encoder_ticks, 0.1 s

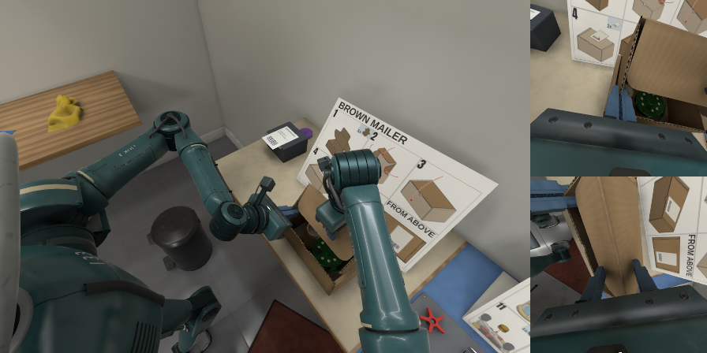R joints 94 18 -76 78 -97 102 -32, 539 -71 1010, 14 -1 -99, 99 0 14, 48. L joints 88 26 -96 121 -149 91 98, 500 48 949, 81 0 -59, 1 -100 2, 2. Torso joints 336. Base. Camera 279 -202 1502, 32 55 -77, 83 -55 -5
3113,2258,1185,2935,944,3211,1685,48,3050,2347,955,3422,356,3079,3161,2,336,0,0,2048

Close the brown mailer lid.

3112,2258,1185,2935,949,3213,1686,51,3050,2349,956,3420,356,3077,3159,16,336,0,0,2048
